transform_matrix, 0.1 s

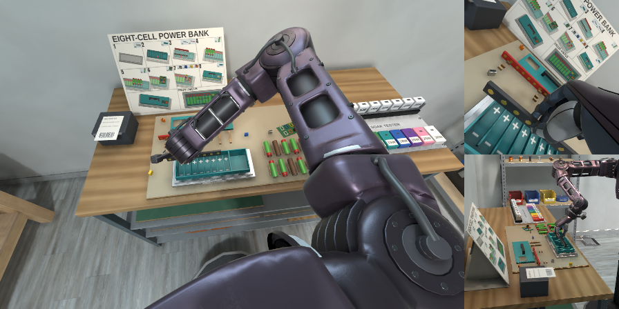R 475 -82 97, 0 -3 -100, 94 -34 1, 1, tips 13 33 104, 20 46 105, 5 47 105, -8 35 48, -18 35 43. Base. Camera 114 -34 614, 49 -25 -84, -46 -89 0
matrix: 0.340 0.940 0.001 0.475 0.940 -0.340 -0.026 -0.082 -0.024 0.010 -1.000 0.097; gripper: 0.001; thumb: 0.013 0.033 0.104; index: 0.020 0.046 0.105; middle: 0.005 0.047 0.105; ring: -0.008 0.035 0.048; little: -0.018 0.035 0.043
base: 0.000 0.000 0.000

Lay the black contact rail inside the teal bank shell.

matrix: 0.341 0.940 -0.010 0.433 0.939 -0.341 -0.040 -0.088 -0.041 0.004 -0.999 0.095; gripper: 0.000; thumb: 0.015 0.048 0.099; index: 0.018 0.038 0.102; middle: 0.005 0.040 0.102; ring: -0.009 0.036 0.047; little: -0.018 0.034 0.043
